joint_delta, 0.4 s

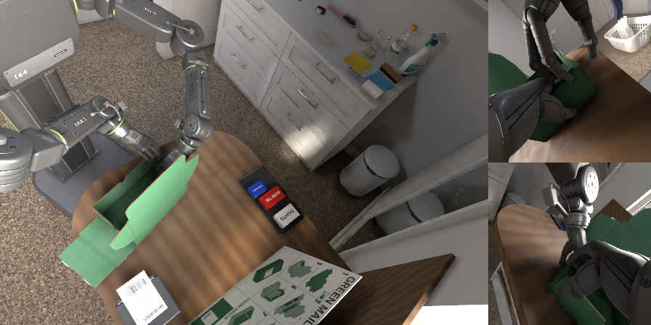R joints 92 12 -123 120 22 -78 116, 438 39 73, 24 5 -97, 94 24 25, 44, tips 13 12 104, 18 67 105, 3 69 101, -11 67 102, -23 69 92. L joints 70 32 -94 78 119 -49 -71, 505 46 20, -1 -12 -99, 13 98 -12, 8, tips 13 -40 103, 17 -62 105, 3 -60 104, -11 -59 102, -23 -60 92. Torso joints 732. Base. Camera 797 -266 888, -11 51 -86, 81 54 22

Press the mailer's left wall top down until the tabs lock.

R491501496483510525495497t500500500i500500499m501494507r500500500l500500500 L498498502494503496494528t500522500i501489500m500493500r500493500l500491500 T498 B500500500
